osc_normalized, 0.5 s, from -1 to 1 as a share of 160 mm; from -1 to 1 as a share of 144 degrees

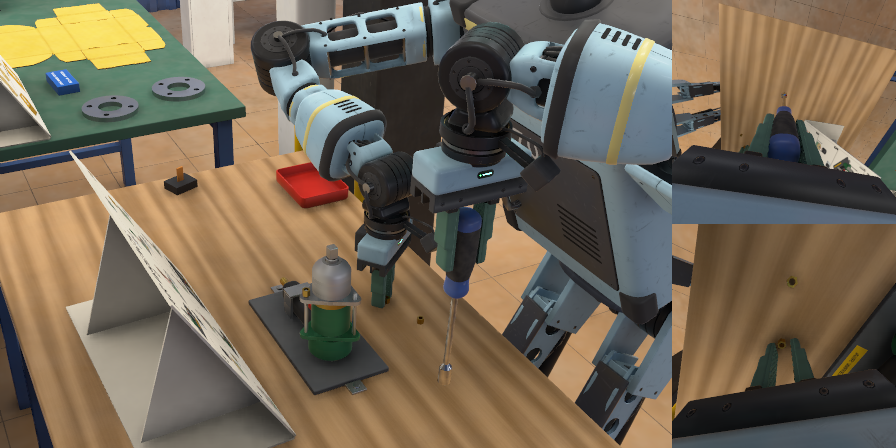R 315 -86 12, 1 0 -100, 78 62 1, 20. L 437 273 334, 1 0 -100, 100 -1 1, 29. Base. Camera 924 925 849, -39 -76 -51, -89 45 2

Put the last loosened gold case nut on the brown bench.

[0.006, 0.004, 0.128, 0.001, -0.001, 0.008, 0.58, 0.000, 0.000, 0.000, 0.000, 0.000, 0.000, 1.00, 0.000, 0.000, 0.000]
